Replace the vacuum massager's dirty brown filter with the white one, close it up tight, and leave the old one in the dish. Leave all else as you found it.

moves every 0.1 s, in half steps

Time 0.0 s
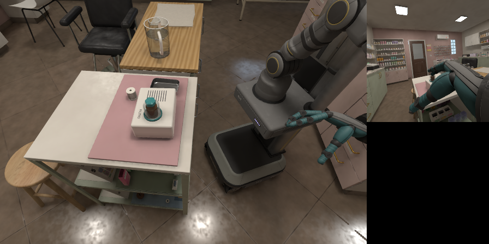C554 R566587301421546460441461571081t513490603i518589604m503590605e606553375

R498500501
R498494501
R498480501e500482500
R497460503e500464500
R497444503e499448503
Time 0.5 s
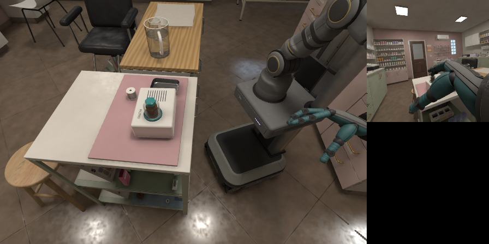C554 R566585301421546459441460571081t513490603i518589604m503590605e606550376

R497438503e499446503
R498440501e500448500
R498446501e500450500
R498458501e501452496
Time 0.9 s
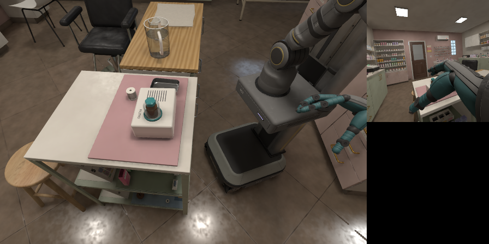C554 R566575301421546459441461571081t513490603i518589604m503590605e606541376

Re502464495
hold
hold
hold
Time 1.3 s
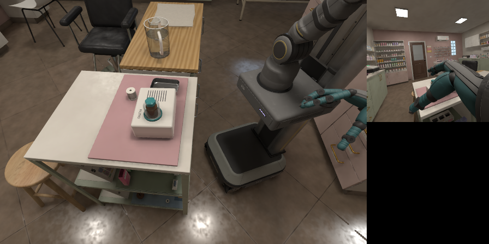C554 R566571301421546460441460571081t513490603i518589604m503590605e606536375

hold
hold
hold
B502506493
B507517480
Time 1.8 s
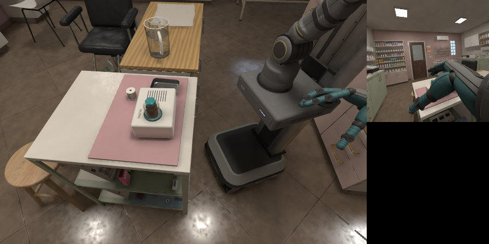C554 R565571300420545460442461572081t513490603i518589604m503590605e606536375

B513530464
B518542450
B522551439
B524556432
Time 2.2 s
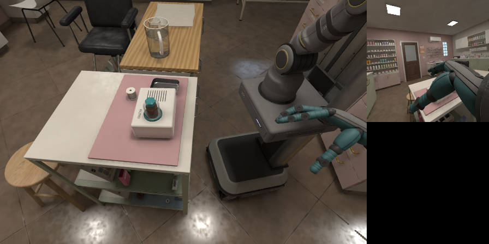C554 R550571290416545471452461578081t513490603i518589604m503590605e599536358

B526558428
B526557429
R497498503 B524553435
B520546444
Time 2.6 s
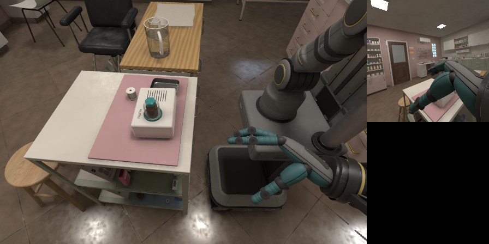C554 R521571278412546490470460587081t513490603i518589604m503590605e586536337

B515536456
B509524471
B504511487
hold
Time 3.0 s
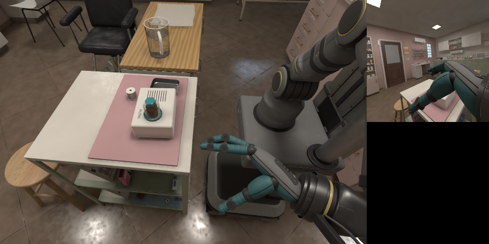C554 R511571276411546496476460589081t513490603i518589604m503590605e579536328

hold
hold
hold
hold
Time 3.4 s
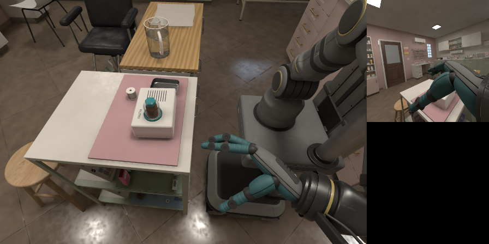C554 R512571276411546496476460589081t513490603i518589604m503590605e579536328

hold
hold
hold
Ri501500500m501500500
Ri502500500
Rm502500500
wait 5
R499500504501500497500
R500502511504502494500
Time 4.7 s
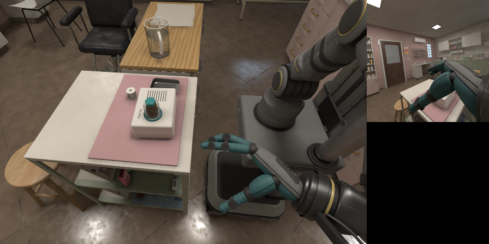C554 R512571276411546496476460589081t513490603i520589604m506590605e579536328

R504508522511504488500
R508512533516506479500
R512518547522508471500
R514524559527508463500e507488527
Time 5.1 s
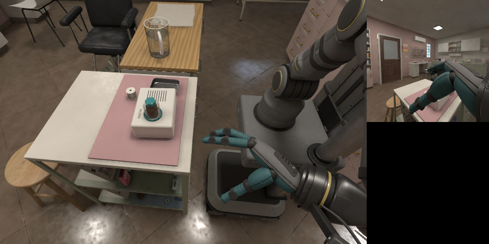C554 R514573281416555503474456586081t513490603i520589604m506590605e579535330

R517530566533508455500e509486533
R507532557530496447500e506484540
R480522526518478454500
R449506482502458470500
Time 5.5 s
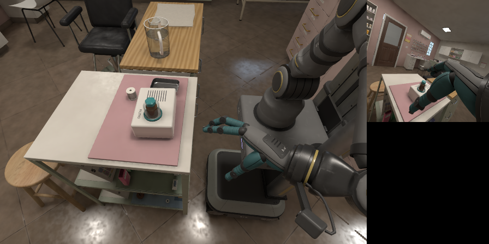C554 R516579290433573514462450578081t513490603i520589604m506590605e580532337

R430488446490444484500
R425472427485436495500
R428456417485428501500
R435442413487422507500
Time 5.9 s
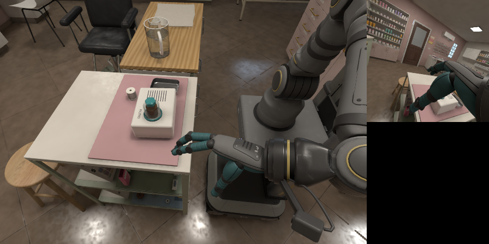C554 R503576278441579486431459560081t513490603i520589604m506590605e579531342

R448428412492416513500
R463418413496414518500
R480410420500410525500
R498404429505408532500
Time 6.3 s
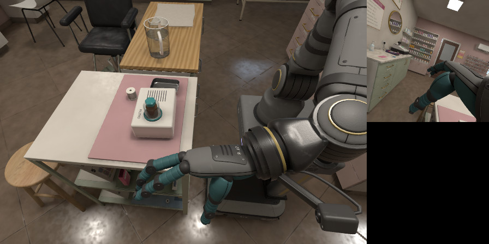C554 R496563262449574456414453520081t513490603i520589604m506590605e579530348

R517396441507408538500
R533394456508410540500
R535410473505416532500e513498530
R518456490503430509500
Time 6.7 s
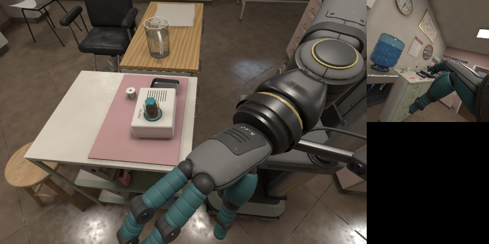C554 R501546252463567435429435474081t513490603i520589604m506590605e580529356

R492512507505452479500
R473562525513474453500
R457592547523494439500
R448610569529512432500
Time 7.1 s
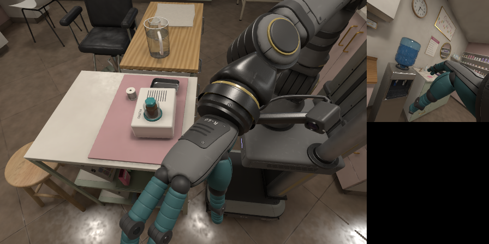C554 R500550254488573433428447456081t513490603i520589604m506590605e578529353

R439616592534528429500
R434618614539544429500
R433612634542558432500
R434604650545570440500e466508493
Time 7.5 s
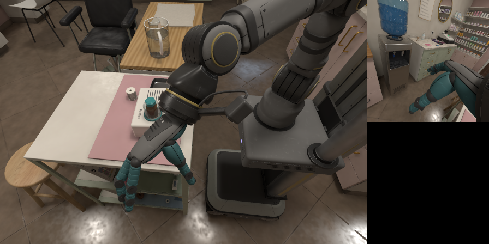C554 R489574274514586451405497469081t513490603i520589604m506590605e573530349

R436590662545578448500e463508498
R439576670544584457500e464508500
R447560674542588468500e466508499
R454548671541588477500e470508500
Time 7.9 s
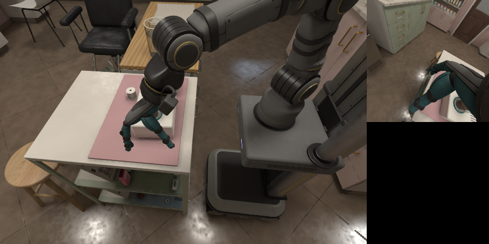C554 R479588303519592466406527520081t513490603i520589604m506590605e566532349

R462534668541586485500e471508502
R467520660540582492500e472508504
R474510649538576499500e474508505
R479502633534568505500e479508505
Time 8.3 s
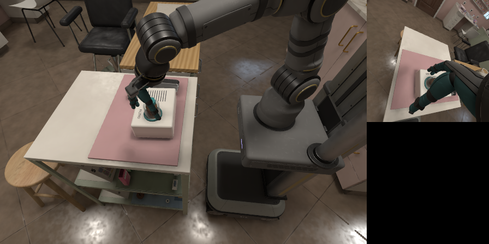C554 R473593332512597480431523569081t513490603i520589604m506590605e562533350

R486496615531560508500e482506504
R490492599527550510500e484506503
R494490580522540509500e487504505
R496490561518530509500
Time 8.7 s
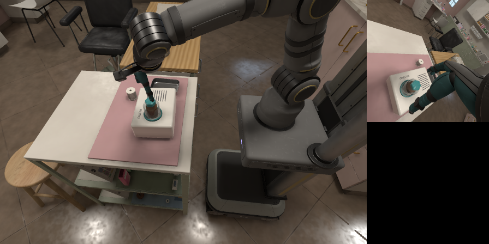C554 R471593351503600494457507590081t513490603i520589604m506590605e559534351

R498494541513522506500
R498496524
hold
hold
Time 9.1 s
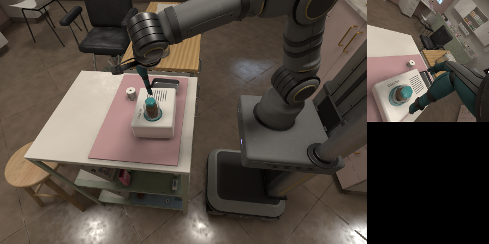C554 R471592357500600500466500594081t513490603i520589604m506590605e558534351

hold
R500506500500512500500t500501500i500496501m500498500
R500512500500526500500t500507501i500490501m500493500
R499522503500544500500t500512501i500486501m500488500
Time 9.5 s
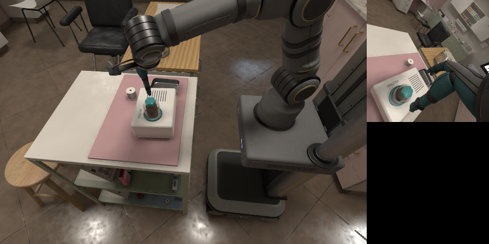C554 R471593357500600500475500597077t513494604i520581606m506585605e557535351

R499528503500558500500t500515501i500488500m500488500
R499532503502568499500t500512500i500489500m500488500
R498534501502572499500t500505500i500496500m500490500
R498534501500574500500t500505500i500496500m500495500
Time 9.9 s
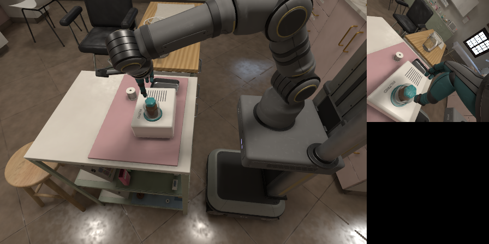C554 R471599357500600500515500599051t513507605i520570606m506570605e547541348

R498534501500574500500t500505500i500498500
R499534503500574500500t501519498i500491499m500493499
R499534503500572500500t500501500i500499500m500499500
R499536503500566500500i500502500
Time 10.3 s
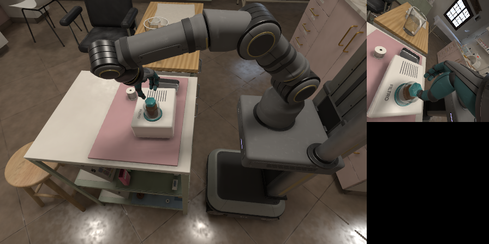C554 R470604357500600500552500585035t513518604i520564605m506566605e536550346

R501538502500560500500m500502500
R501538502500554500500t500497500
R501536502500550500500
R501528502500540500500
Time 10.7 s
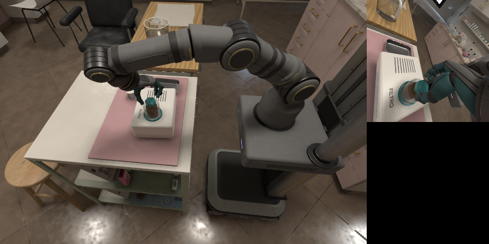C554 R470611357500600501580500559045t513511605i520568605m506568605e529559347

R501520502500528500500
R501510502
hold
hold
hold
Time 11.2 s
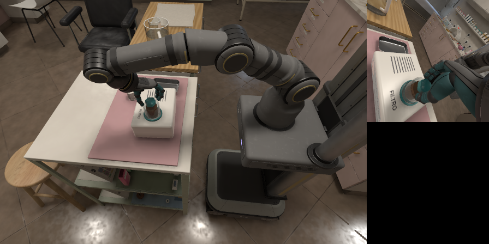C554 R470613357500600501585500552045t513511605i520568605m506568605e527561348

hold
hold
R499498503
hold
hold
R501498502
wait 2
R501500497t500506500i500495500m500495500
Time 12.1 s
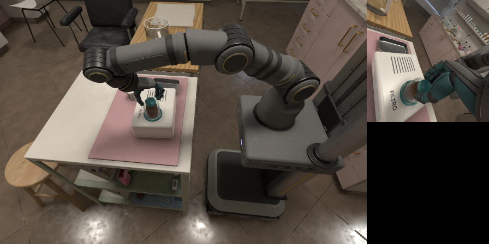C554 R470613357500600501585500552045t513511605i520568605m506568605e527562348

R501500496500498500500t500512500i500489500m500489500
R501498496500484500500t500512500i500488500m500488500
R501498497500466500500t500505499i500498499m500498499
R502498499498438501500t501515495i499495498m499495497
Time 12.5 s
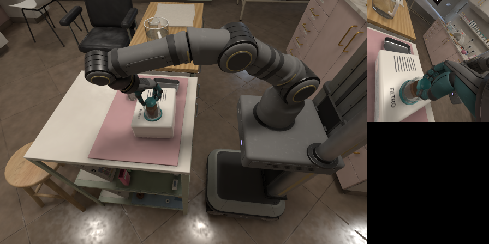C554 R470613357500600501578500562030t514518605i520560605m505561605e528560347

R500498500499414498500t502530488i498488496m499487494
R501496502499390498500t502536484i498483495m499483493e568422499
R503496503500374500500t501534485
R503496503500366500500t501535484i498482494m500481493
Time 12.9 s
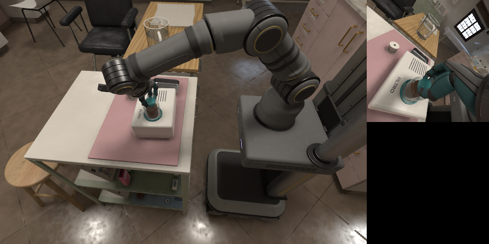C554 R470613356500600500534500594025t515521604i520558605m504560604e539548346

R503496503500362500500
R503496503502362499500t501536483i498484495
R503496503500362500500m501483493
R504498505500362500500
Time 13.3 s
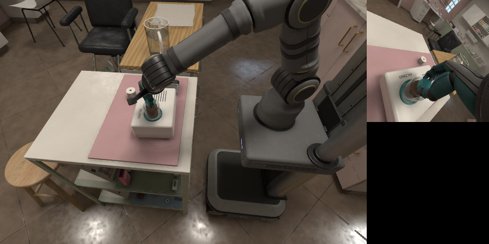C554 R470613356500600500444500583025t515521604i519557605m504559604e555536351

R504498505500366500500
R502498506500382500500t499537483
R502498506500402500500
R501498508500416500500
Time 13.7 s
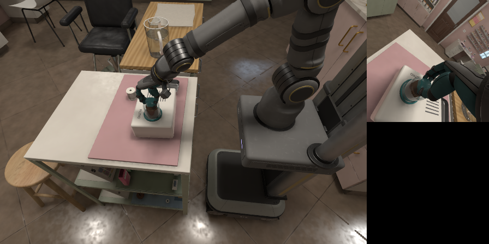C554 R471613355501600500404501528025t514521604i520557605m505560605e566531356

R501498508500422500500
R499498509500422500500
R497498510498424501500
R497498510498422501500
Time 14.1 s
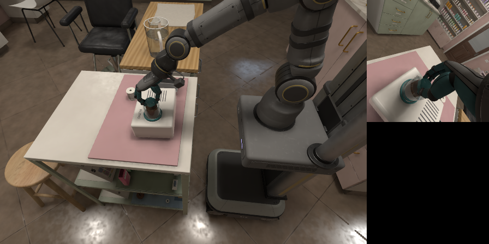C554 R471613355501600501402501482025t514521604i520558605m505560605e566531360

R497498510498406501500
R494498508498384501500e450526569
R494498508496370501500
R494498506496364501500t499536483
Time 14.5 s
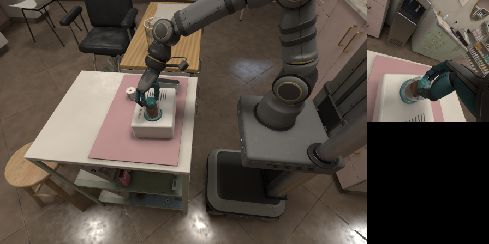C554 R471613356501600501435501424025t514521604i520557605m505560605e559535370

R494498506498362501500
R493498505498362501500
R493498505498362501500
R492498503499364498500
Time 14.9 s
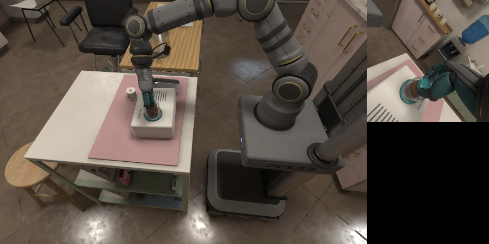C554 R471613356500600500513500401025t514521604i520558605m505560605e543548380

R492500503499374498500
R494500500500386500500
R494498500500410500500
R495498498500432500500t498535483
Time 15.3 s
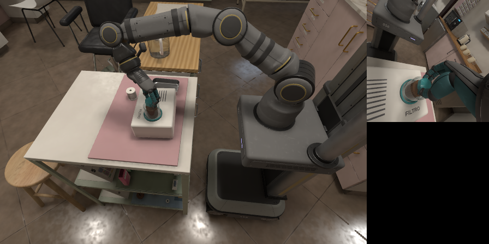C554 R471613357500600500567500426025t514521604i520558605m505560605e529562375

R495498498500460500500
R497498497500480500500
Rt500534484
hold
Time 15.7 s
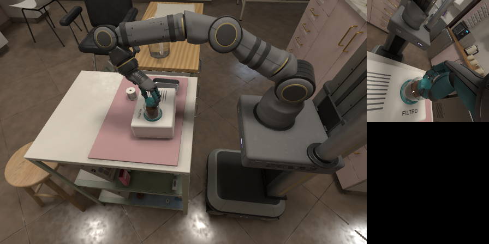C554 R471613357500600501579500439025t512521604i520558605m505561605e526566372

hold
R496498495500506500500t500520493i499491497m500489496
R496498495500514500500t500502500i500499500m500499500
R497498497500526500500t500499500i500501500m500501500
R497498497499540503500t500499500i499501500m500501500
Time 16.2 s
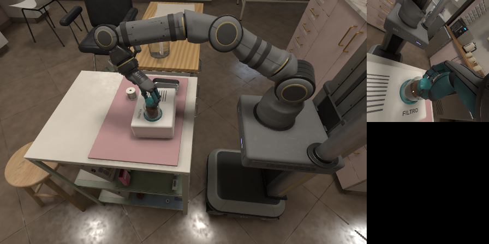C554 R471613357501600501575500434029t513519604i521559605m506562605e527565373

R497500499501562502500t499499500i499501500m500502500
R498498501500584500500t499498500i499501500m500502500
R501498502500606500500t499493500i499505500m500505500
R501498502498622501500t500495500i499506500m500503500
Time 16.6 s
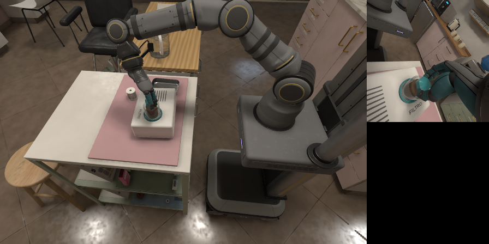C554 R470613356500600501539501408035t512516604i520563605m506565605e535556379

R501498502499632503500i500504500m500501500
R501498502498638501500t501500500i501500500m500499500
R501498502498638501500i500499500
R501500504498638501500
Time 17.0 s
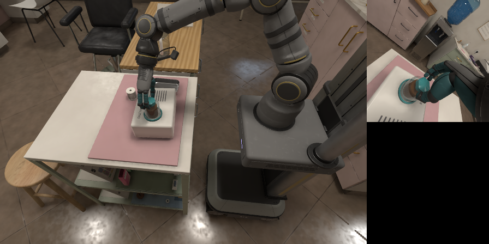C554 R470613356501600501460501408040t512513604i520566605m506566605e552540377

R501500504501636502500i500499500
R501500504503632501500
R501498502501616502500
R500498500501598502500
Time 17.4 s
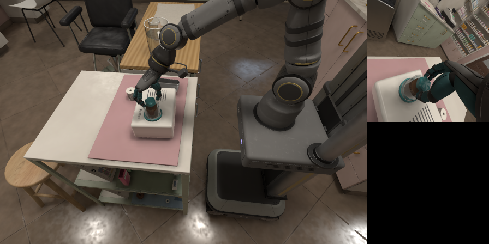C554 R471613357501600501406501465039t513513604i520565605m506566605e564532364

R498498501501584502500e521490452
R497498499501578502500
R497498499501578502500
R498496501501580502500e497502463
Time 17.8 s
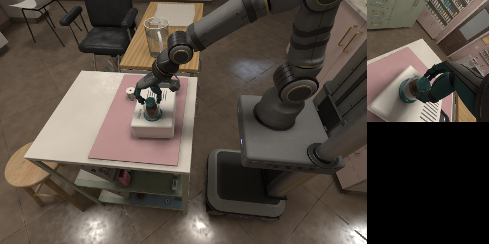C554 R471613356501600500401501513039t513513604i520565605m506566605e567531357

R496496501503584501500
R496496501503600501500
R497498503504618501500
R497498503504632501500e435534436
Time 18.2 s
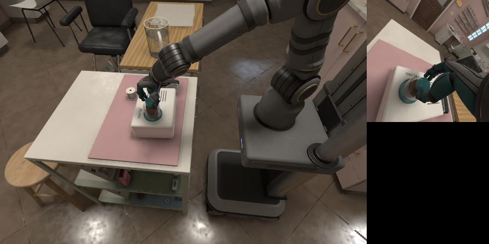C554 R471613356501600499419501558039t513513604i520565605m506566605e563533351

R498498501504636501500
R500498500503638501500
R500500500502638499500
R500500500502638499500
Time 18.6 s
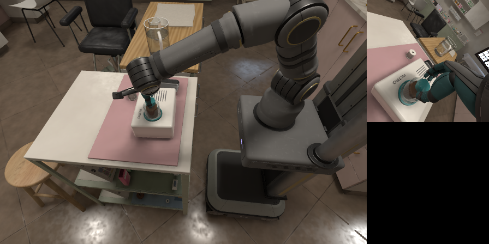C554 R470613357499600500498500600039t513513604i520565605m506566605e548542340

R499502498501634497500
R502500499499622498500
R502502499499606498500
R503500501499584498500
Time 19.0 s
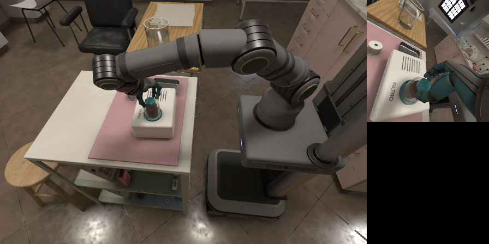C554 R470613357499600501567500574039t513513604i520565605m506566605e533556339

R500500500499562498500
R501500502499536498500
hold
R501500502
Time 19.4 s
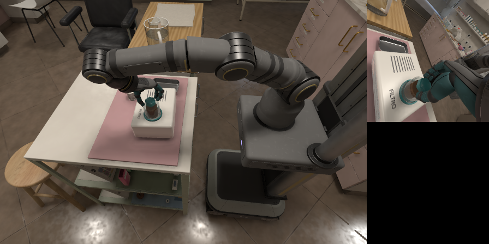C554 R470613357500600501585499552039t513513604i520565605m506566605e528563342

hold
hold
R500498500498498501500t500503500i500497500m500497500
R502498499498494501500t500508500i500491500m500492500
R502498499498488501500t500510500i500495500m500490500
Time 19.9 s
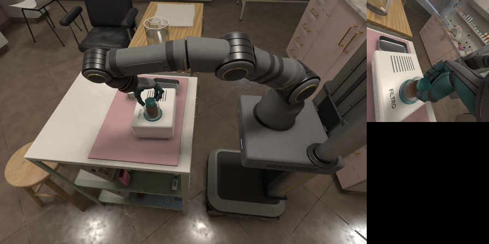C554 R470613356500600500585500553033t513516604i520561606m506562605e528563342

R500498500500482500500t500504500i500494500m500495500
R500500500500472500500t500506499i499495499m500497499
R500500500500458500500t501521493i498488496m499490495
R500500500500438500500t503534485i498482493m499483492
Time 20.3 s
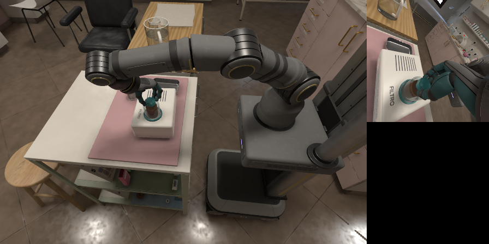C554 R471613356500600500575500566027t513519605i520558605m505560605e530559340

R501498502500420500500t503537483i498480493m499482492
R501498502500396500500t503537483i497480493m499481492
R501498502500378500500
R501498502500368500500
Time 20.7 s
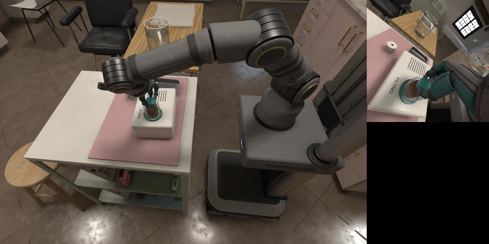C554 R470613356500600500528500596025t514520604i519558605m504559605e542548338

R501498502500364500500
R501498502500362500500
R503498501500362500500
R503498503500362500500
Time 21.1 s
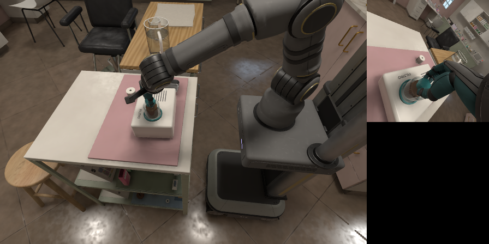C554 R470613356500600500449501586025t515520604i519558605m503558605e558535345

R503500503500366500500t501536483i499481494m501483493
R501500504500384500500
R501500504501402502500t500535484
R499500504501416502500e511494537
